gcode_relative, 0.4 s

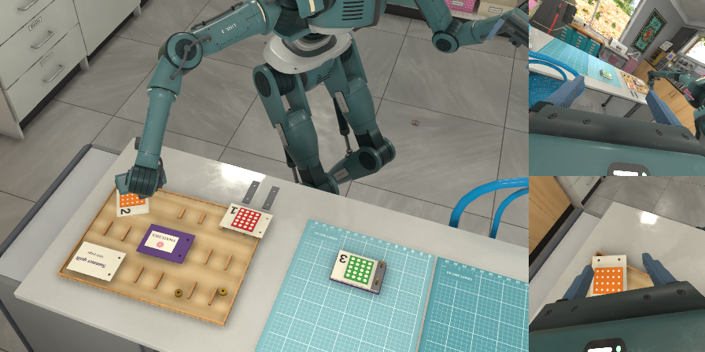R 59 -703 62, -67 24 -70, 33 94 1, 86. L 464 168 287, 23 -97 -7, -92 -24 32, 110. Base. Camera 1007 -1080 1136, -52 43 -74, 63 77 0

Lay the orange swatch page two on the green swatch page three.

T1 G91 G1 X-20.8 Y-12.2 Z-5.7 A0.0 B-0.2 C-8.4 S86.2
